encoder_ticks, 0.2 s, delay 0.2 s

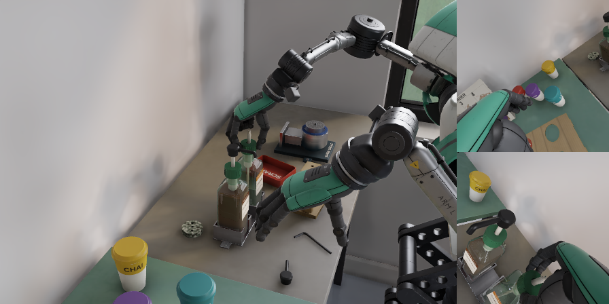R joints 121 25 -95 97 76 -69 59, 562 34 198, -1 1 -100, 95 31 0, 30, tips 15 24 124, 24 69 125, 6 70 125, -10 40 60, -21 40 54. L joints -47 74 105 114 95 -98 9, 362 474 317, 0 0 -100, -100 0 0, 96, tips 15 12 123, 21 -106 124, 4 -106 125, -13 -107 122, -28 -104 102. Torso joints 168. Base. Camera 294 1093 818, 25 -83 -51, -96 -29 0
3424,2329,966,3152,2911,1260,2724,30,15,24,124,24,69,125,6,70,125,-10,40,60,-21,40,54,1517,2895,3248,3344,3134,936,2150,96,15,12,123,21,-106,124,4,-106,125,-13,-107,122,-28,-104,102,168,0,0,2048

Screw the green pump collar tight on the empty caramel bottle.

3464,2141,915,3005,2917,968,3223,15,18,52,115,22,56,122,5,57,120,-10,41,57,-21,41,53,1515,2893,3245,3346,3133,940,2149,96,15,12,123,21,-106,124,4,-106,125,-13,-107,122,-28,-104,102,170,0,0,2048
